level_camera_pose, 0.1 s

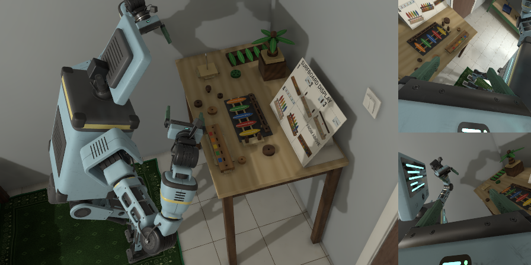R -147 943 946, -5 7 100, 92 39 2, 110. L -274 945 1372, 40 73 -55, -74 -10 -67, 110. Base. Camera 1379, -7 74 67, 99 10 0
R463736487495507600592539502110 L432736593540573445426490433110 B500500500

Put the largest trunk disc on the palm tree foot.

R464736486495507600592539502110 B510473491
